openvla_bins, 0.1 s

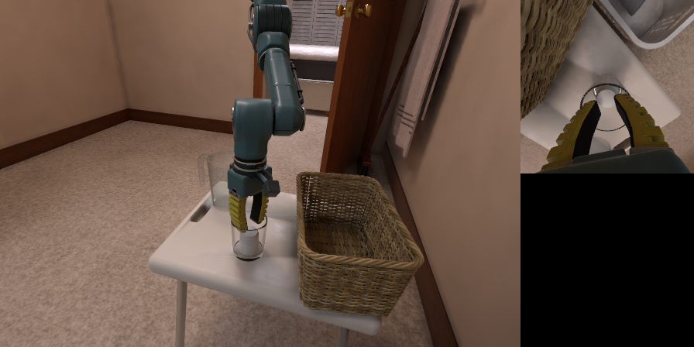R -25 108 593, -4 89 46, -72 30 -63, 27. Base. Camera 871, 4 -89 -46

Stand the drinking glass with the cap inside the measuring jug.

128 123 125 128 128 128 82 128 128 128
